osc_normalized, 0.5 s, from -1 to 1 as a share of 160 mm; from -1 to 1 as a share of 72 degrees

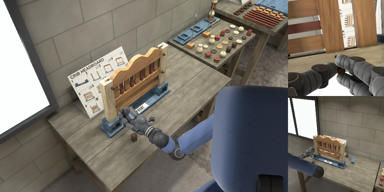R 734 -170 922, 98 19 -8, -12 19 -97, 0, tips 0 -9 177, 15 8 178, -15 12 178. Base. Camera 46 190 1889, 55 -39 -74, -58 -82 1

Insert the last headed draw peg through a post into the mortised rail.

[0.015, 0.001, 0.011, -0.107, -0.015, 0.002, 1.00, 0.000, 0.000, 0.000, 0.000, 0.000, 0.000, 0.000, 0.000, 0.000, 0.000, 0.000, 0.000]
